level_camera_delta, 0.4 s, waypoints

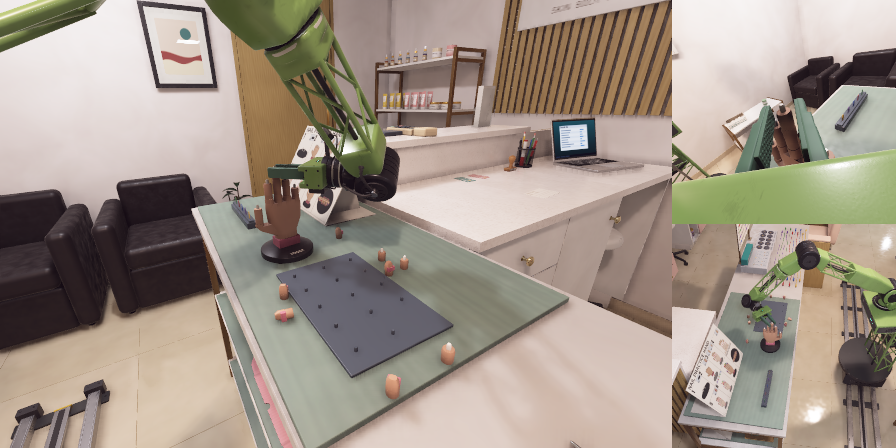R -150 141 687, -96 0 27, 27 0 96, 27. Base. Camera 362, -1 37 93, 100 3 0

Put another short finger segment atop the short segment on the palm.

R513479495501497494506 B500500500
